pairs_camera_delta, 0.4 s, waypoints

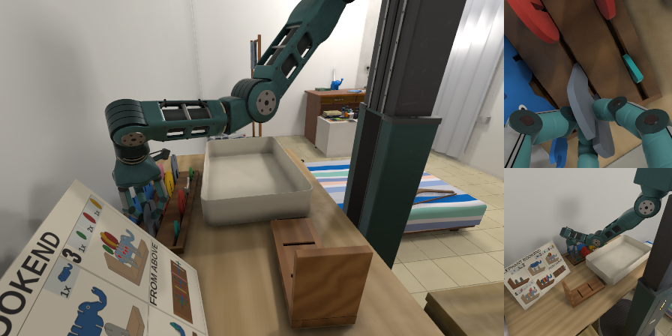R -249 110 543, 3 91 42, 60 32 -73, 1, tips 0 -7 150, 11 6 153, -6 3 151. Base. Camera 404, -2 -91 -42

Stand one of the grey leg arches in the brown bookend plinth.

position x=-1 y=-18 z=-9 rotation rx=+0.0 ry=-0.1 rz=+0.1 grip=+21 thumb thumb_x=+0 thumb_y=+18 thumb_z=-12 index index_x=-30 index_y=-18 index_z=-24 middle middle_x=+26 middle_y=-14 middle_z=-22 | base forward=+0 left=+0 turn_left=+0.0
